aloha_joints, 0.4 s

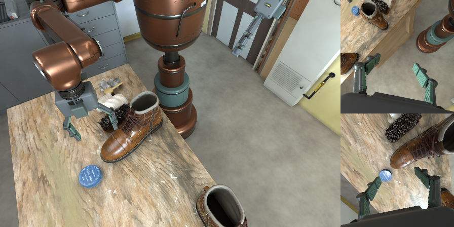R joints 5 95 -3 89 93 -87 20, 428 -728 192, 7 -3 -100, 35 94 -1, 110. L joints 104 21 -70 70 117 -82 90, 564 -177 321, -15 -34 -93, -34 90 -27, 109. Torso joints 584. Camera 835 -751 728, -44 38 -81, 67 74 -1
[1.816, 0.372, -1.217, 1.223, 2.042, -1.434, 1.572, 0.79, 0.090, 1.657, -0.054, 1.548, 1.624, -1.526, 0.358, 0.80, 0.584]

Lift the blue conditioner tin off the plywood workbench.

[1.675, 0.402, -1.215, 1.346, 2.056, -1.130, 1.779, 0.79, 0.263, 1.477, -0.222, 1.267, 1.424, -1.439, 0.405, 0.80, 0.584]
